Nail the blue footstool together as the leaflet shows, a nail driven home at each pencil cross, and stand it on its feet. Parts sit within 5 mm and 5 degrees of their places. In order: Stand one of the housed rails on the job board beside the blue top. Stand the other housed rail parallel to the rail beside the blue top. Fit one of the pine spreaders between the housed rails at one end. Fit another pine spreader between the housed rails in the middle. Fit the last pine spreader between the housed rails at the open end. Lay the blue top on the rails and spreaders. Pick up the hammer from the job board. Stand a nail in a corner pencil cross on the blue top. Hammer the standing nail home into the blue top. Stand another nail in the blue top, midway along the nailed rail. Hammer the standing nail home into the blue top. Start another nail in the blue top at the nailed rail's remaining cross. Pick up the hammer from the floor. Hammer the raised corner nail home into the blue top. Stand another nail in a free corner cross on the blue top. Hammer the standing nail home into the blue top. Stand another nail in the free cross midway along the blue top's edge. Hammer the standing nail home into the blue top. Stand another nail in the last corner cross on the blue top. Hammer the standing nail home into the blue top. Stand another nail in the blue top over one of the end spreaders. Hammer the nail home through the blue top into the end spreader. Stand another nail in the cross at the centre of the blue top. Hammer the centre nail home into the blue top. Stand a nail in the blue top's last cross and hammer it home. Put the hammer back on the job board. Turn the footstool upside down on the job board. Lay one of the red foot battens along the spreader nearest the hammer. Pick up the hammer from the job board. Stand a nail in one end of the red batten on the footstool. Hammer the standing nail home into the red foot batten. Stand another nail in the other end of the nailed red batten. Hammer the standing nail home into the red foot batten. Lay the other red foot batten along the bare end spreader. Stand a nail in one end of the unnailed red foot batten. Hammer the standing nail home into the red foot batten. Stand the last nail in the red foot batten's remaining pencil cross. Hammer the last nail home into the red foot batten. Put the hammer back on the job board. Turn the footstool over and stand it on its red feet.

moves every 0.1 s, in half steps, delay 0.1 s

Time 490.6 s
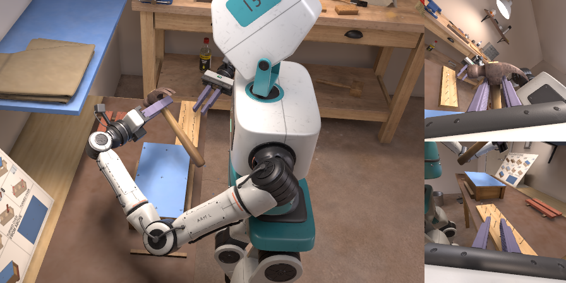C542 R504769589450534420415500553024e594752593 L483709529563500578555429456030e485741426

L533438498557500566500e498502521
L515470500527500531500
L502494499506500506511
hold
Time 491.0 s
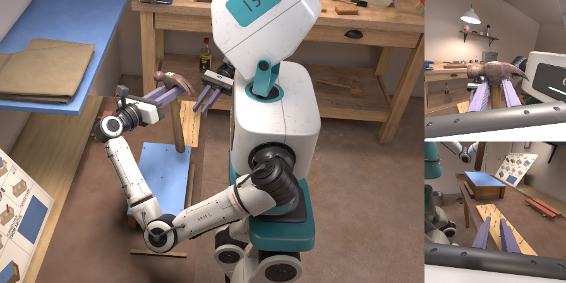C542 R504769589450534420415500553024e594752593 L488698529563500578575473439030e484741428

hold
hold
hold
hold
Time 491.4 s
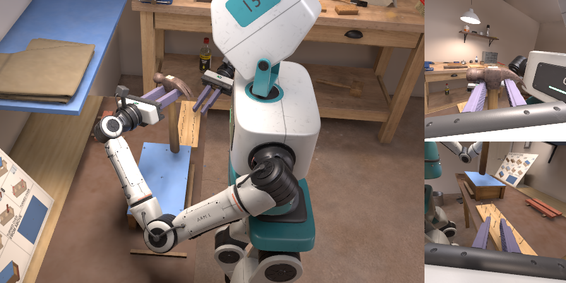C542 R504769589450534420415500553024e594752593 L488699529563500578575472439041e485741428

L500498500500500500460
L500498500500500500460
L500498500500500500460
hold
